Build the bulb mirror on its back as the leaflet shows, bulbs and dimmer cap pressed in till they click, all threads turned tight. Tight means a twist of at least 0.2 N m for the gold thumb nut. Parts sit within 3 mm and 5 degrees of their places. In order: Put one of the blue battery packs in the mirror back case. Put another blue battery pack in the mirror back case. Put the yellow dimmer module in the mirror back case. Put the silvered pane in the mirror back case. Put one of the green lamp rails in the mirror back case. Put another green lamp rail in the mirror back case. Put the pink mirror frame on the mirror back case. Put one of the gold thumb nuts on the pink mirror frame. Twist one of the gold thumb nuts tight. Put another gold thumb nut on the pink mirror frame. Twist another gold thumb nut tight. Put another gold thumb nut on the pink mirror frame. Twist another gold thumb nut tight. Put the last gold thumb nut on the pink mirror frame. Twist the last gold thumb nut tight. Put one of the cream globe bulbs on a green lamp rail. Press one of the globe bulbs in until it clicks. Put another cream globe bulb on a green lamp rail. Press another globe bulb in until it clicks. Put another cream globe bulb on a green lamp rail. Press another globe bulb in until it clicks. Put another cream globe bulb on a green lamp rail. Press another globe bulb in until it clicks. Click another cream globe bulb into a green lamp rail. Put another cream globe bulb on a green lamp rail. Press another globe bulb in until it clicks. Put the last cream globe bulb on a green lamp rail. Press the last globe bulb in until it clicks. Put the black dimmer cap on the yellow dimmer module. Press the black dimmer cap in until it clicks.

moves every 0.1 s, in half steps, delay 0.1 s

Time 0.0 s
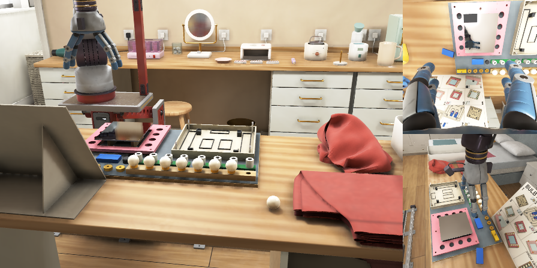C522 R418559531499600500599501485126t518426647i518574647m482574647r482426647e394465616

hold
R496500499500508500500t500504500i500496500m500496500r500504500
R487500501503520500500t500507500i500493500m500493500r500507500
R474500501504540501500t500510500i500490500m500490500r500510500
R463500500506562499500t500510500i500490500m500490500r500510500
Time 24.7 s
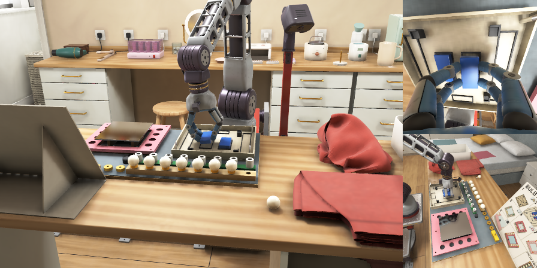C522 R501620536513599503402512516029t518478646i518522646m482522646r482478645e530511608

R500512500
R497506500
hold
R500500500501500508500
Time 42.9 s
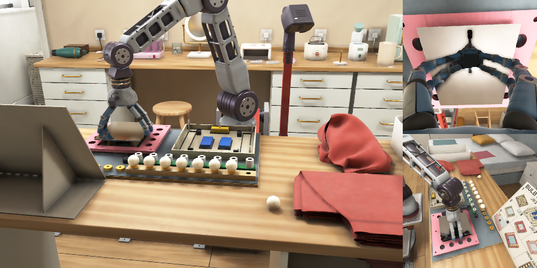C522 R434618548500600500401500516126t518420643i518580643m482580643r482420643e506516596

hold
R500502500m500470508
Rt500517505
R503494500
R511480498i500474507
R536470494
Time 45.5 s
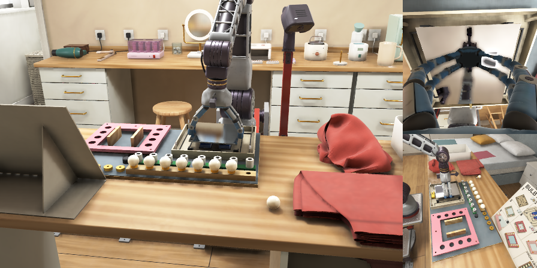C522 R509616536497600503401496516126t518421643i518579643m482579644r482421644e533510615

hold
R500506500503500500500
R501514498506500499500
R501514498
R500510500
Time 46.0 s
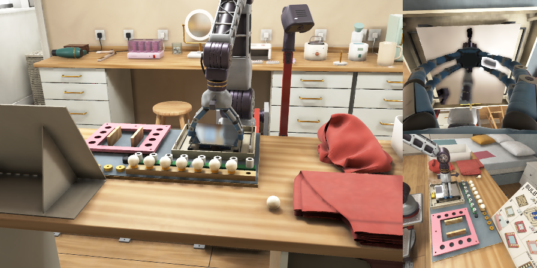C522 R509618536497600506401496516126t518421643i518579643m482579643r482421644e533510613

R500510500
R500510500
R503504500
R503500500
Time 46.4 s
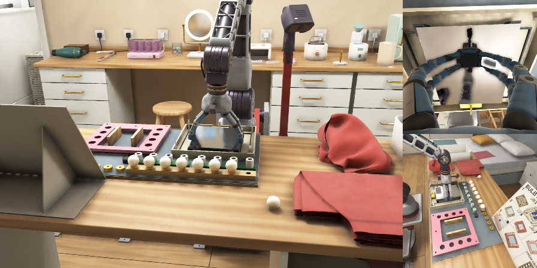C522 R509621536497600506401496516126t518421643i518579643m482579644r482421644e532510611

R503500500500500497500
R500502500499500494500
R498502499
R497500498
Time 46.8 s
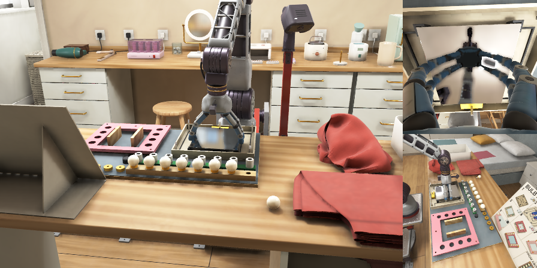C522 R509621536499600505401498517126t518421643i518579643m482580643r482421644e532510611

R497500498
R498502499497500500500
R503500500496500502500
hold
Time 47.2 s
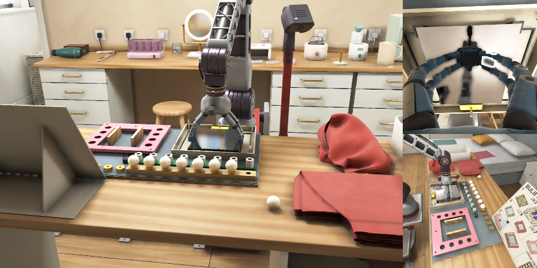C522 R509622536500600505401499516126t518421643i518579643m482580643r482421644e532510611

R503500500498500499500
R500504500
R500504500498500499500
R499502502
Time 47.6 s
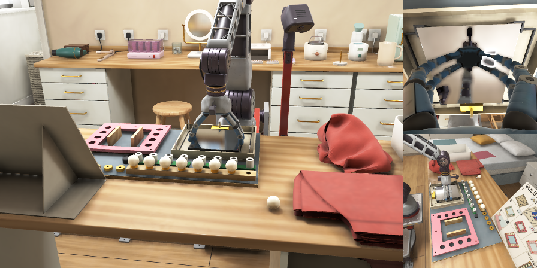C522 R509622536500600503401499516126t518421643i518580643m482580643r482421644e532510612

hold
R500502500
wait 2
Rt500509503i500487504m500486505r500514505
R500500500t500501500i500500501m500500501r500500501
Rt500499500i500501500m500501500r500499500
Rt500499500r500499500
Rt500499499i500500499m500500499r500500499
R500498500t500499499r500499499
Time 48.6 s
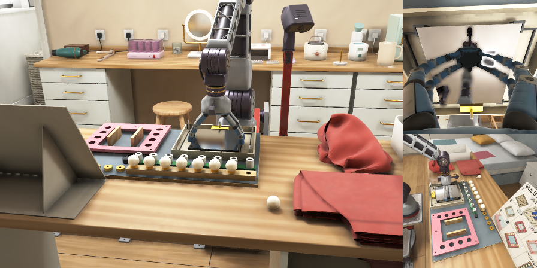C522 R509622536500600503401500516126t518419642i518582642m482582643r482419643e533510612

R500488500t500495496i500505496m500504496r500495496
R500476500t500494496i500507495m500506495r500493495
R500474500t500495497i500506496m500505496r500495496
R500480500t500498499i500502499m500502499
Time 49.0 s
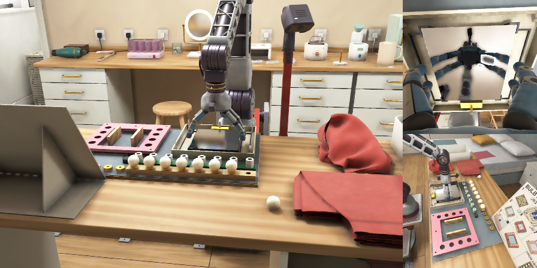C522 R509619536500600502401500516126t518414639i518587638m482586639r482414640e533510614

R500488500
Ri500499501
hold
hold
R501492496500494500500t500503502i500497502m500497502r500502502
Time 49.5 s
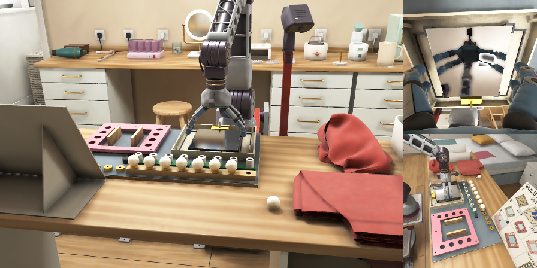C522 R509616536500600503401500516126t518413638i518587638m482587639r482413638e533510615

R501482488500488500500t500506505i500493505m500493505r500506505
R504478478500476500500t500509506i500490506m500490506r500509506
R506480467500460500500t500511507i500489507m500489507r500512507
R506484457498448499500t500511504i500488504m500488504r500512504
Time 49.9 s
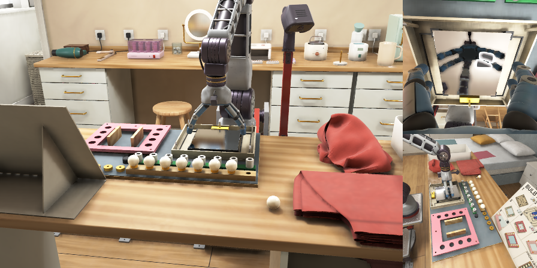C522 R510613533500600503400500507126t518418642i518582642m482581642r482417642e533510614

R506488450498440499500t500508502i500488502m500488502r500512502
R507490449500438500500t500506501i500489501m500489501r500510501
R509492447500438500500t500503500i500490500m500490500r500510500
R509496447498438499500t500504500i500490500m500490500r500510500
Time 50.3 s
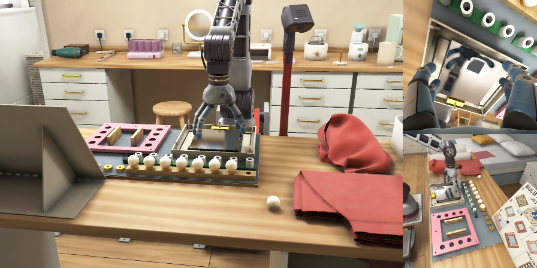C522 R511610523499600502406500465121t518430647i518567646m482567647r482432646e531511607

R507498449498436499500t500506500i500489500m500489500r500511500
R507500449497436500500t500508500i500489500m500489500r500511500
R507502449497436500500t500510500i500489500m500488500r500511500
R507506449498438499500t500510500i500489500m500488500r500512500
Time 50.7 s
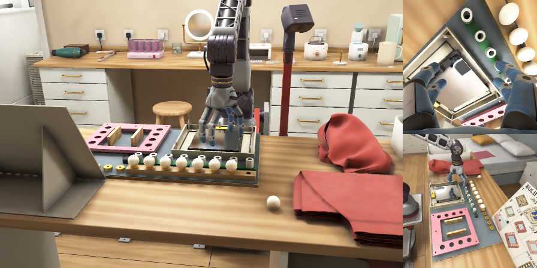C522 R513610510499600501438500422099t518438647i518553646m482553647r482446646e530512595

R507508449498440499500t500509500i500488500m500489500r500512500
R507512456498448499500t500509500i500488500m500489500r500512500
R505516466500458500500t500509500i500488500m500488500r500512500
R502518480500474500500t500509500i500488500m500488500r500512500
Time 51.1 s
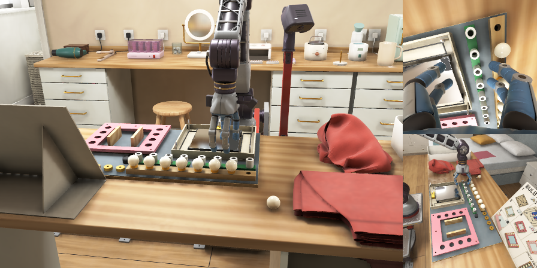C522 R514612500499600500475500403073t518450647i518540646m482539647r482460646e529514586

R503516490498488499500t500510500i500488500m500488500r500512500
R501512496498496499500t500509500i500488500m500488500r500512500
R501508498t500510500i500495500m500495500r500506500
R500504500t500510500i500495500m500495500r500505500
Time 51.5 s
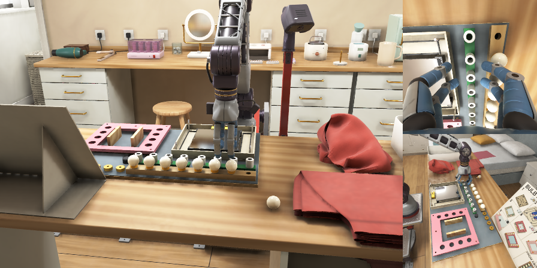C522 R515615498500600500484500401051t518461647i518528647m482527647r482472646e529515584

R500502500t500511500i500497500r500503500
R500502500t500511500
Rt500503499i500495499m500494499r500505499
Rt500508497i500487496m500487496r500513496
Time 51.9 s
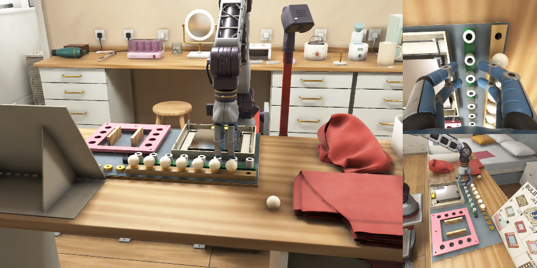C522 R515616498500600500483500401032t518475647i518522647m482522647r482477646e529515584

Rt500503500i500500501m500501500r500500501
R500502500t500506499i500496499m500496499r500504499
R499510502t500499501i500507502m500507502r500493502
R497520500r500496501
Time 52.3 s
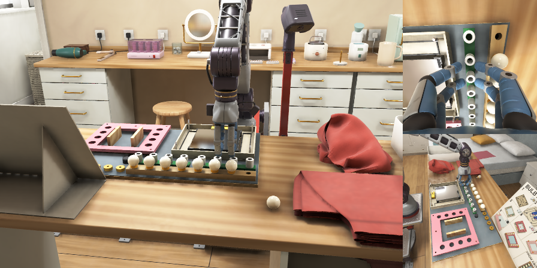C522 R515616498500600500483500401023t518479646i518518646m482518646r482482646e529515584

R497522500t500498501
R500520500
hold
hold
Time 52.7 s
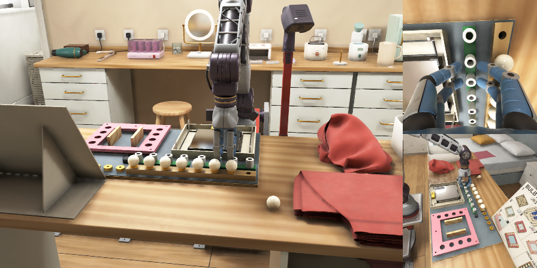C522 R514620498500600500483500401028t518478647i518522646m482521647r482479647e528516582

hold
R500500500
Rt500502500i500498500m500498500r500502500
R500502500t500505500i500495500m500495500r500505500
Rt500505500
R500502500t500505500i500495500m500495500r500505500
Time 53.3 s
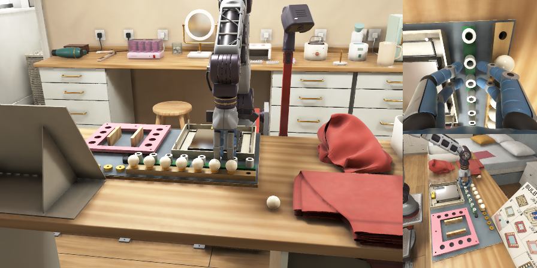C522 R514621498500600500483500401025t518480647i518520647m482520647r482480647e528516582

Rt500505500i500495500m500495500r500505500
Rt500502499i500497499m500496499r500503499
Rt500507497i500490496m500489496r500510496
Rt500511494i500482492m500481491r500517492
Rt500513495i500481492m500480491r500519492
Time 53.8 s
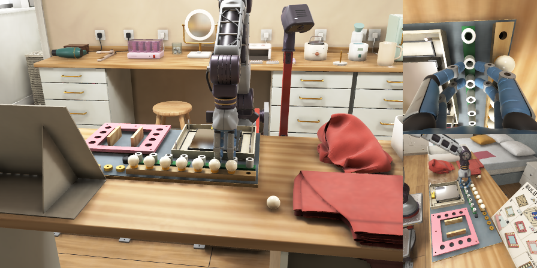C522 R514621498500600500483500401014t518485646i518515646m482516646r482485646e528516582

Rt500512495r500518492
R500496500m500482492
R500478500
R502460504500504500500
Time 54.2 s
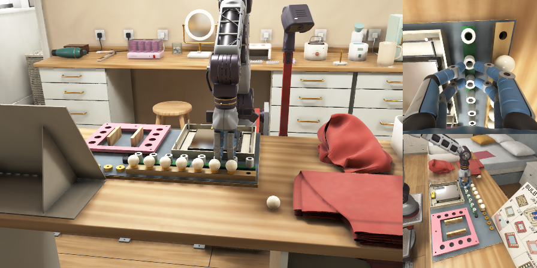C522 R514620498500600500483500401013t518485646i518515646m482515646r482485646e528516582

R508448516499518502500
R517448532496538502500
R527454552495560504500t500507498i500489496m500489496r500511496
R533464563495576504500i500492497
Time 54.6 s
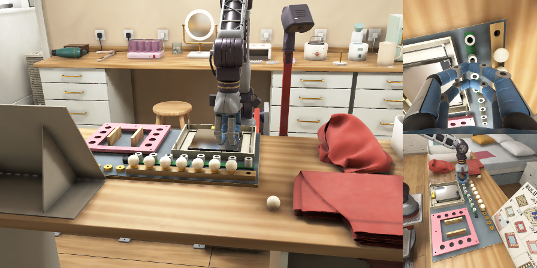C522 R518608504498600497458497409000t518493643i518504642m482506642r482494642e531512594

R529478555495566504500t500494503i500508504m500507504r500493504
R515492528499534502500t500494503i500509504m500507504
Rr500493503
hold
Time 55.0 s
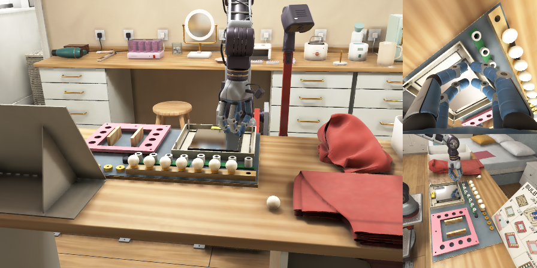C522 R522606512495600496433494426006t518488646i518511646m482511646r482490646e532511603

R500500500500500500500
hold
hold
R493498490501486498500t500498500i500502500m500503500r500497500
R485496477502470497500t500494500i500506500m500506500r500494500
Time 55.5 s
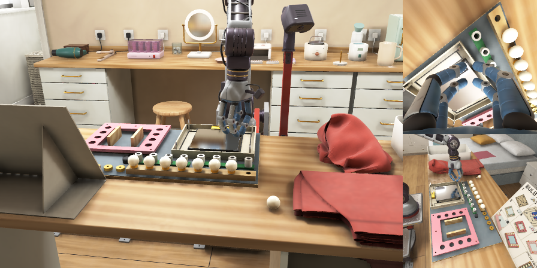C522 R521605511495600497436494424011t518487647i518513646m482513647r482487646e532511602

R473506458504450498500t500491500i500509500m500509500r500491500
R467518447505436496500
R471536452505442496500
R479544468504460498500
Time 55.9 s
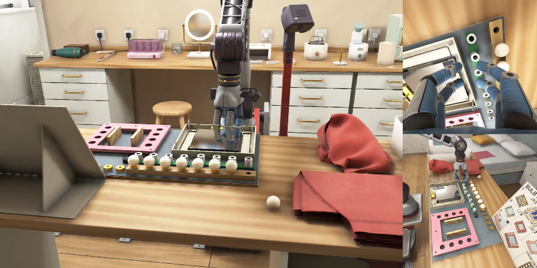C522 R515609501499600499471499404027t518478647i518522647m482521647r482479647e529513590

R490538483500478500500
R496526495
R500514500500500500500
hold
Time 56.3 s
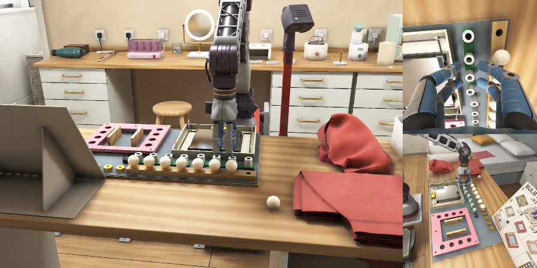C522 R514615499500600500480500402028t518478647i518522647m482522647r482478647e528515585

hold
R500500500
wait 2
R500510500
R497520500
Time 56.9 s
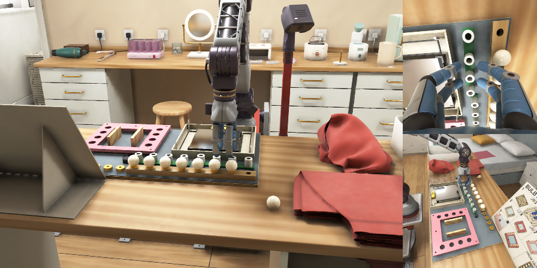C522 R514616499500600500480500402028t518478647i518522647m482522647r482478647e528515585

R497522500
R500518500
R500512500
R500504500
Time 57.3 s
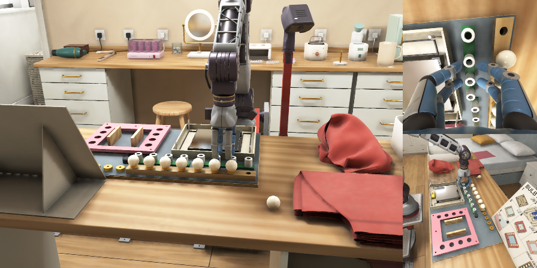C522 R513620499500600500480500402028t518478647i518522647m482522647r482478647e528515583

hold
hold
R500502500t500504500i500497500m500496500r500503500
Rt500505500i500495500m500495500r500505500
R500502500t500505500m500495500
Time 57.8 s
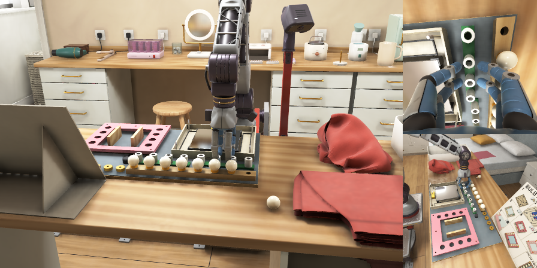C522 R513620499500600500480500402026t518480647i518521647m482520647r482479647e528515583

Rt500505500i500495500m500495500r500505500
Rt500505500i500495500m500495500r500505500
Rt500502499i500497499m500496499r500503499
Rt500506497i500491496m500489495r500510496
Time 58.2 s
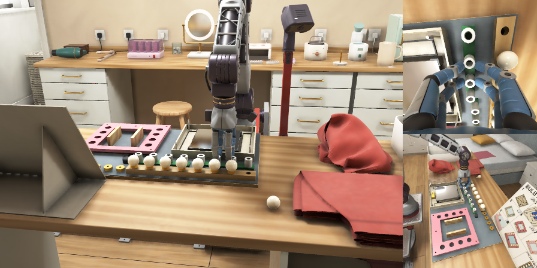C522 R513620499500600500480500402016t518484647i518516647m482517647r482483647e528515583

Rt500511495i500484493m500482492r500517493
Rt500513494i500482492m500480491r500519491
R500496500
R500480500i500484493
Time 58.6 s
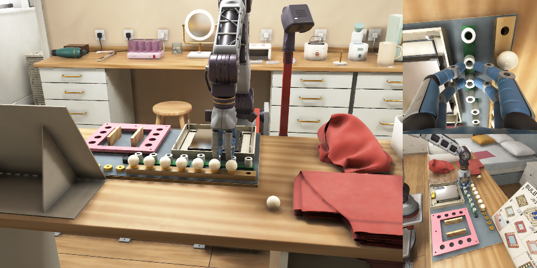C522 R513620499500600500480500402013t518486646i518514646m482515646r482485646e528515583

R502460504500504500500
R508448516497518500500
R518446530496536502500
R528454547495558504500
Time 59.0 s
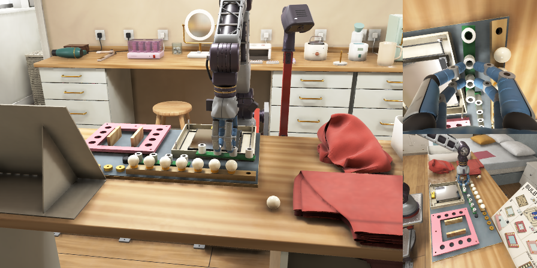C522 R515612502499600499471499404013t518486646i518514646m482515646r482485646e529514588

R536466560495574504500
R538474567494582505500
R540482568495584506500
R540488568497584508500
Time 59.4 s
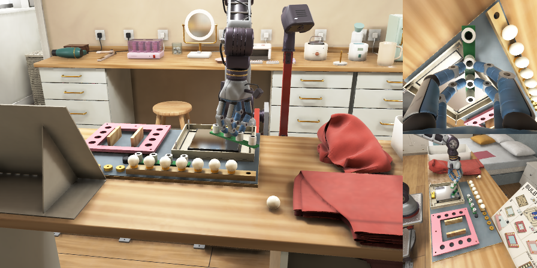C522 R522605514494600496425492434013t518486646i518514646m482515646r482485646e532511604

R541494566499584509500
R539502565501584508500
R536510560501580508500
R528520547501562506500
